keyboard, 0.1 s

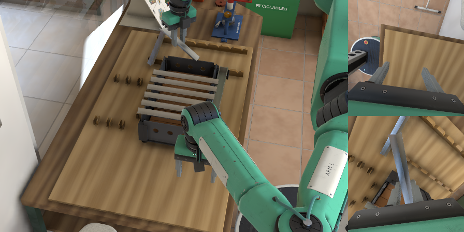R 34 966 1342, 0 100 0, 84 0 55, 23. L 78 979 767, 1 100 0, -98 1 21, 80. Base. Camera 1121, 1 71 71, 100 -2 0

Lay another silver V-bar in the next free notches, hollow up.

R> d3 s10 q4 x23
